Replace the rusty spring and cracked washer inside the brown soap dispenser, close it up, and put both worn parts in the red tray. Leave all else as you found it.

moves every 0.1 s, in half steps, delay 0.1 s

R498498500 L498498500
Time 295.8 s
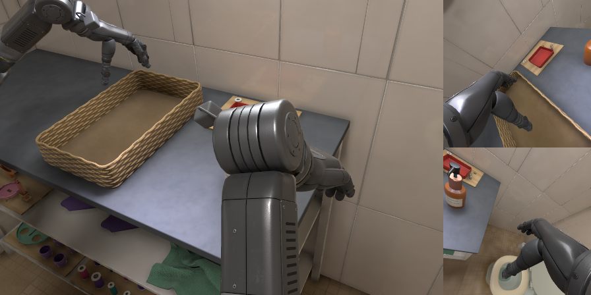C539 R524601344500600500573500568096t515488623i521606624m504606625r487607622l472604602e498599264 L437599458500600500427500432096t515512623i521394624m504394625r487393622l472396602e352592453

hold
Ri501500500r500489501l500498501
Ri502500500m501500500r500458494l502476507
Ri502500500m502500500r502437467l506446496
Rm502500500r503449447l507439468
Rr502476457l505461455
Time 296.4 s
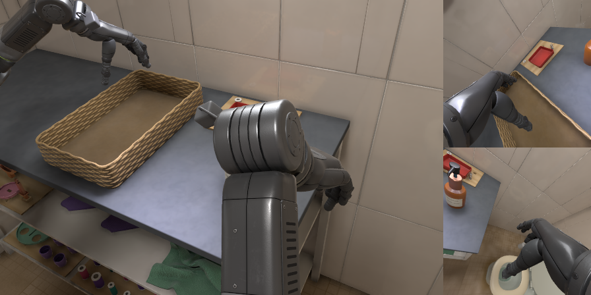C539 R524601344500600500573500568096t515488623i523605624m505606625r488563614l474577609e498599264 L437599458500600500427500432096t515512623i521394624m504394625r487393622l472396602e352592453

Rl501489465
Rl500501484
Rr500500498l500501494
R496490498r500501496l501500497 L496490498
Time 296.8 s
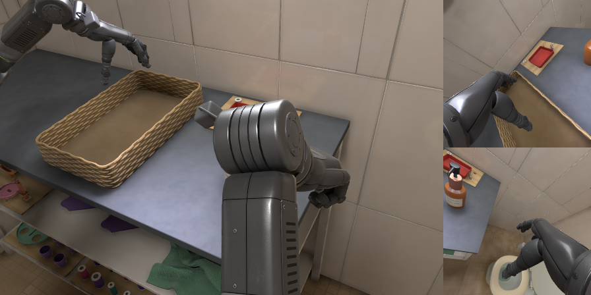C539 R524601344500600500573500568096t515488623i523606624m506606625r490539571l478539563e498599264 L437599458500600500427500432096t515512623i521394624m504394625r487393622l472396602e352592453

R494476497r500501496e498486502 L494476497e510500497
R494456497502500498500r500500498e495472506 L494458495502500498500e519494492
R494444497r500501499e493458505 L494444495e519482488
R496448498e493458505 L496446498e517476487
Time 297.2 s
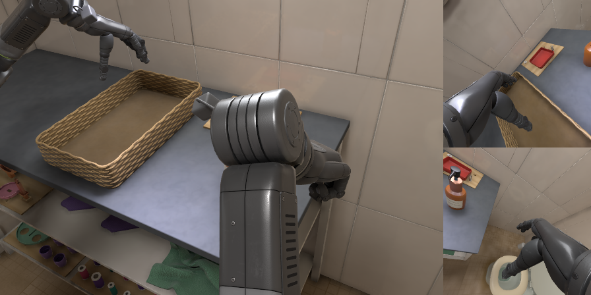C539 R523597344500600500573500568096t515488623i523606624m506606625r490540567l479539560e498596265 L436595458500600500427500432096t515512623i521394624m504394625r487393622l472396602e353591452

R498458498e493462505 L498460500e513476487
R500460500r500500499e494460503 L500462502e509472487
R500456502e492454501 L500458500e507468487
R498456502e492454501 L498456500e507468487
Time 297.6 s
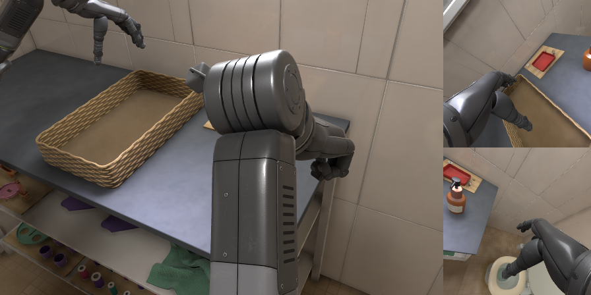C539 R523587343500600501573499568096t515488623i523606624m506606625r490540567l479539560e496588266 L436585458500600501427501432096t515512623i521394624m504394625r487393622l472396602e356585449

R498456502e492452501 L498456502e509470487
R498458500e492454501 L500458502e513472487
R500468500498500500500e494460499 L500470502e513480487
R500480502e494470497 L500482500498500502500e511492489
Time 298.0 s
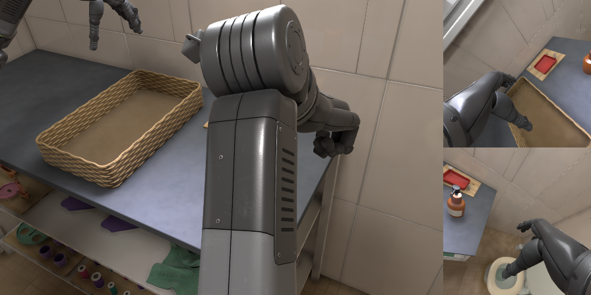C539 R523577343500600501573499568096t515488623i523606624m506606625r490540566l479539560e494576265 L436575458501600501427501432096t515512623i521394624m504394625r487393622l472396602e359578446

R500494502 L500496500e511502493
hold
hold
R496494500500500500500
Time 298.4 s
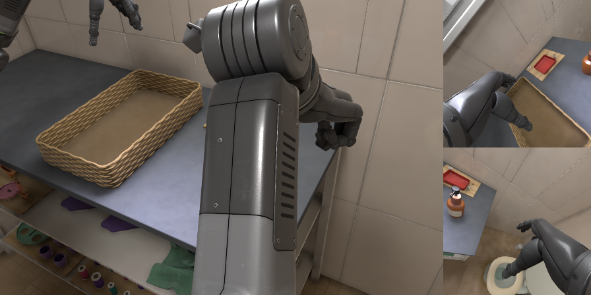C539 R524577344500600500573500568096t515488623i523606624m506606625r490540566l479539560e494575265 L437575458499600499427499432096t515512623i521394624m504394625r487393622l472396602e360578445

hold
B500500499
L496496500 B504497492
R498496500 B511491479
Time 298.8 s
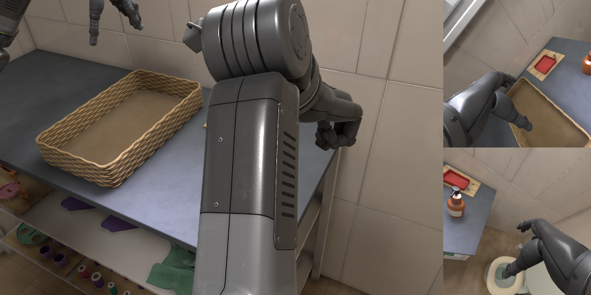C539 R524576343500600500573500568096t515488623i523606624m506606625r490540566l479539560e494574264 L437575458500600500427500432096t515512623i521394624m504394625r487393622l472396602e362578445

L502498500 B519485464
B526479451
B532475441
B536471433
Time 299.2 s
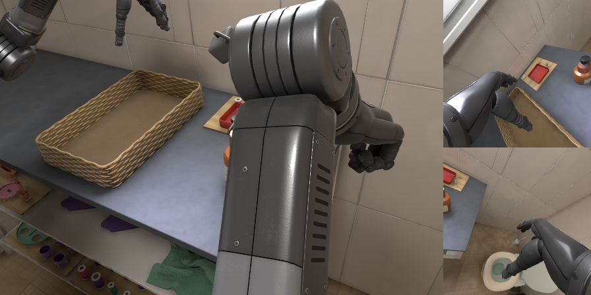C539 R533576330501600500579500561096t515488623i523606624m506606625r490540566l479539560e497574254 L458574452500600500421500439096t515512623i521394624m504394625r487393622l472396602e381578446

B537469428
B537469427
B535470430
B533472435
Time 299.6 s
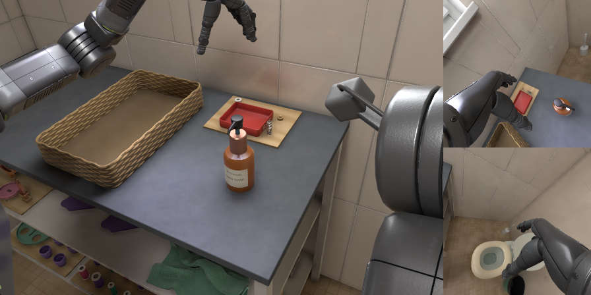C539 R554577296500600500590500543096t515488623i523606624m506606625r490540566l479539560e501574230 L505575432499600500410499457096t515512623i521394624m504394625r487393622l472396602e428578442

B529476445
B523481456
B516487469
B508494484
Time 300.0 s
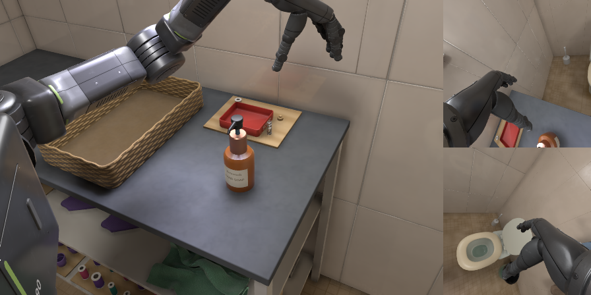C539 R563577265500600500596500527096t515488623i523606624m506606625r490540566l479539560e500574209 L539575406499600500404499473096t515512623i521394624m504394625r487393622l472396602e464578431

hold
hold
hold
hold
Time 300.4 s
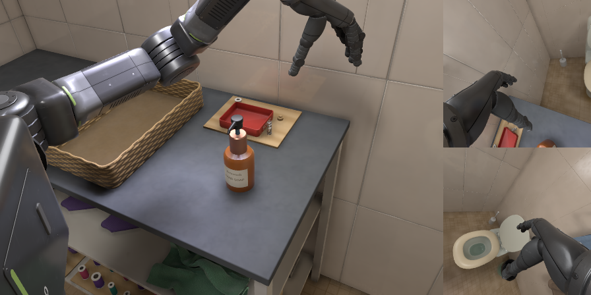C539 R563576261500600500597500524096t515488623i523606624m506606625r490540566l479539560e499574206 L542574403500600500403500476096t515512623i521394624m504394625r487393622l472396602e469578429

hold
hold
hold
hold
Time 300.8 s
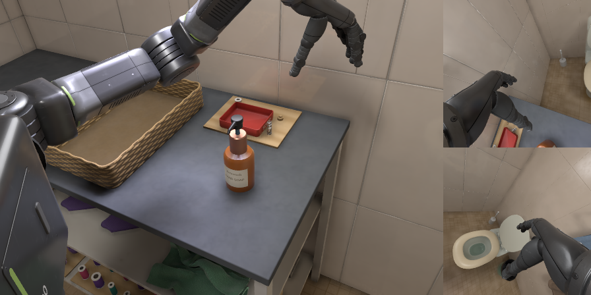C539 R564577260500600500597500524096t515488623i523606624m506606625r490540566l479539560e499574206 L543575402499600500403499476096t515512623i521394624m504394625r487393622l472396602e470578428

hold
hold
hold
R498498504
R497498510504500500500
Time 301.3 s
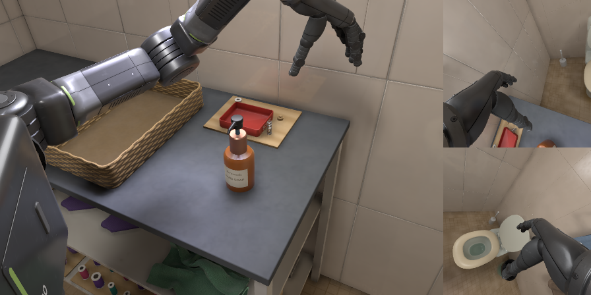C539 R563576260500600500597500524096t515488623i523606624m506606625r490540566l479539560e499574206 L543574403500600500403500476096t515512623i521394624m504394625r487393622l472396602e470578429

R498498518508502501500
R498498526510502501500
R499498534514502501500e504498504
R498498542518504502500e505496507
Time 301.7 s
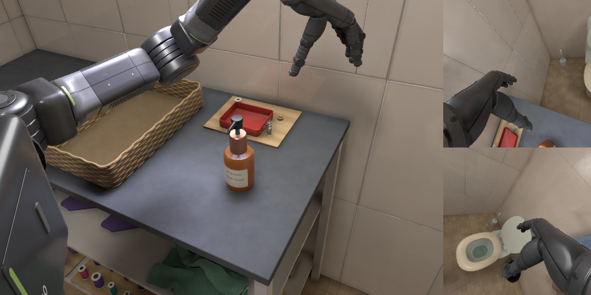C539 R563576265499600505597499523096t515488623i523606624m506606625r490540566l479539560e500575207 L543574403500600500403500476096t515512623i521394624m504394625r487393622l472396602e470578429

R496496550522504504500e507500509
R495496560526504504500e511504511
R492496568530506507500e511504511
R489496573533506511500e511500513
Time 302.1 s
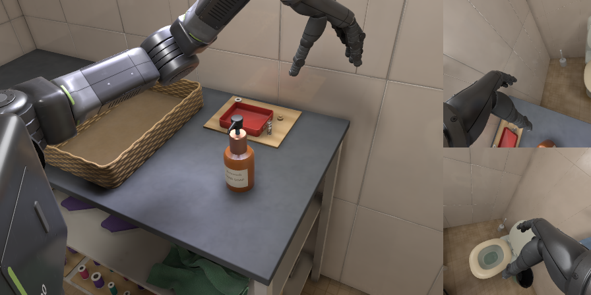C539 R563576274497598519598499521096t515488623i523606624m506606625r490540566l479539560e501574209 L543574403500600500403500476096t515512623i521394624m504394625r487393622l472396602e470578429

R487488581537508513500e511500513
R482490587541508516500e513502515
R480490591542508520500e513504515
R476482592546510526500e514500519
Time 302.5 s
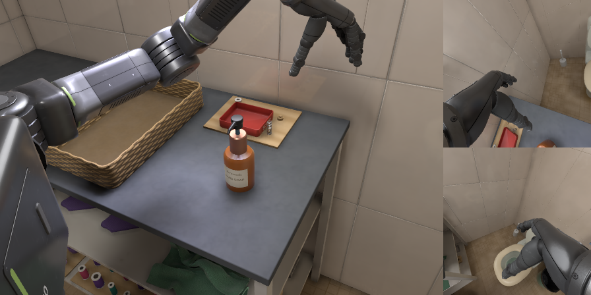C539 R560575291490590543599504516096t515488623i523606624m506606625r490540566l479539560e504575212 L543575403499600500403499476096t515512623i521394624m504394625r487393622l472396602e470578429

R471482596547510532500e514502519
R465480597549510536500e518504526
R461474597551510541500e516504524
R457470597550512549500e516504524
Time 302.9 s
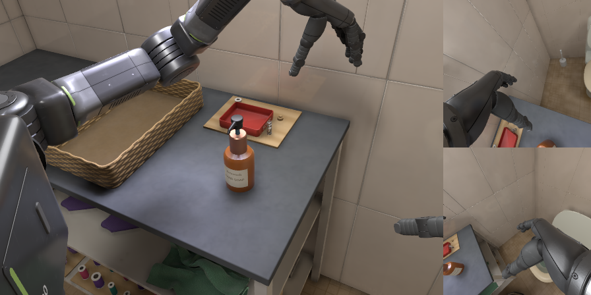C539 R553570315475563574596524513096t515488623i523606624m506606625r490540566l479539560e508575217 L543574403499600500403499476096t515512623i521394624m504394625r487393622l472396602e470578429

R458470593549512557500e518500528
R456466590549512563500e516502525
R454464586548510569500e517504530
R453466582546510574500e517504532
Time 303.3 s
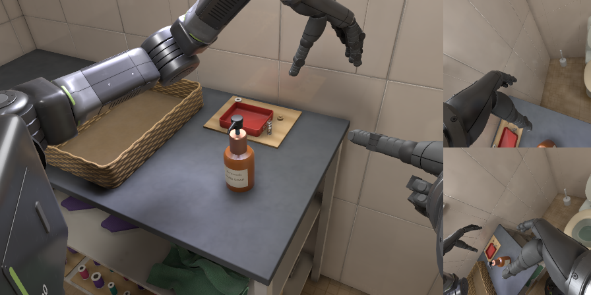C539 R544562335464520591580556519096t515488623i523606624m506606625r490540566l479539560e511575223 L543574403500600500403500476096t515512623i521394624m504394625r487393622l472396602e470578429

R455464576543508582500e517502534
R458464571540508588500e517504536
R462468565536506592500e517508536
R464474561532504597500e515504533
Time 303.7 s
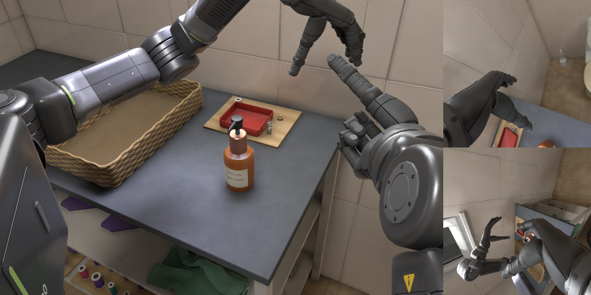C539 R536554349470478593545583534096t515488623i523606624m506606625r490540566l479539560e514576228 L543574403500600500403500476096t515512623i521394624m504394625r487393622l472396602e470578429

R467478559529502601500e515502535
R467482555525500605500
R471488552522498608500
R474494548518498612500
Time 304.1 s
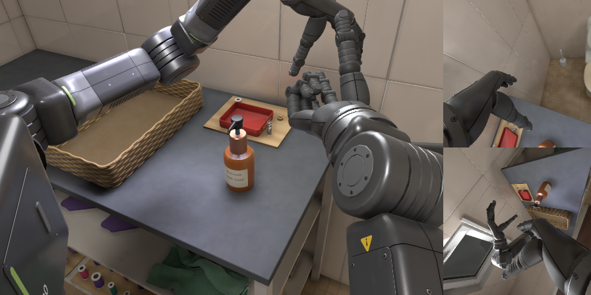C539 R531549361500448585483584551096t515488623i523606624m506606625r490540566l479539560e517576235 L543575403500600500403500476096t515512623i521394624m504394625r487393622l472396602e470578429

R476502548516496614500
R476506546514494616500
R476514546512492616500
R476520544512492614500
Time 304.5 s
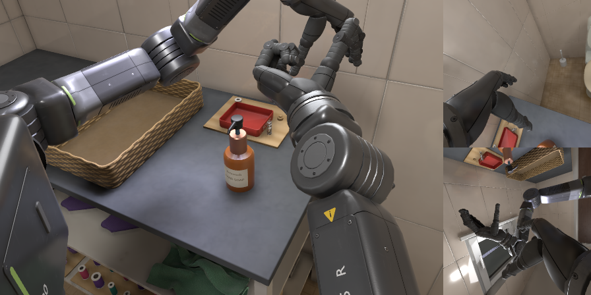C539 R527549371540456581428540557096t515488623i523606624m506606625r490540566l479539560e519576243 L543574403500600500403500476096t515512623i521394624m504394625r487393622l472396602e470578429

R474526542510492613500
R475530538508492611500e507508539
R475532536506492611500e505500537
R473534536508494609500e505502537
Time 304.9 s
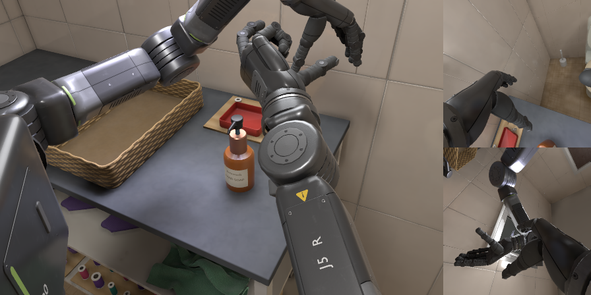C539 R523556380557493582421471553096t515488623i523606624m506606625r490540566l479539560e520577251 L543575403500600500403500476096t515512623i521394624m504394625r487393622l472396602e470578429

R473536532507496605500e503504536
R473540530507496603500e503504536
R473540528507500601500e501502536
R474544524507502597500e501504534
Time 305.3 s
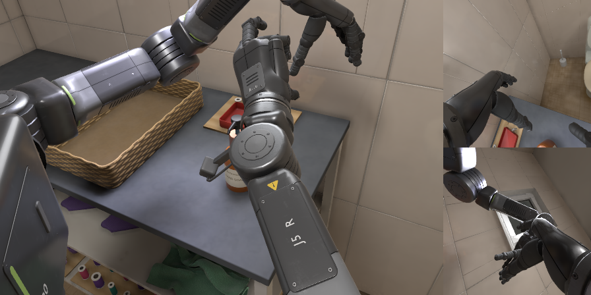C539 R518565388545530584462421549096t515488623i523606624m506606625r490540566l479539560e521577259 L543574403500600500403500476096t515512623i521394624m504394625r487393622l472396602e470578429

R476540520506504591500e499502532
R478546518506506589500e499502532
R480542516507510583500e499500532
R481544512505512579500e499500530
